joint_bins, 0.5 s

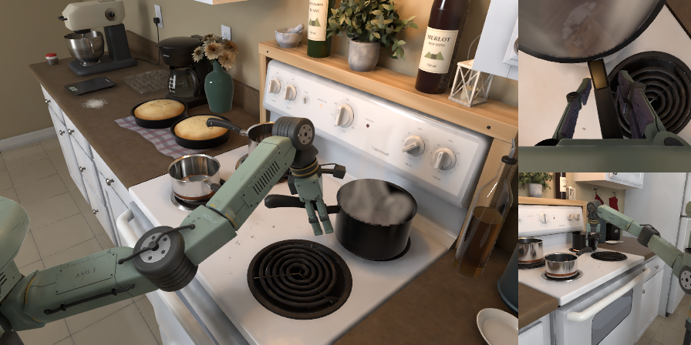R joints 84 105 -73 49 -106 102 51, 554 -629 77, 0 -32 -95, -100 -2 0, 44. Torso joints 569. Camera -185 -584 681, 83 12 -54, 14 -99 -1

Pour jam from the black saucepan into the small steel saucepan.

128 127 127 129 128 127 128 8 128
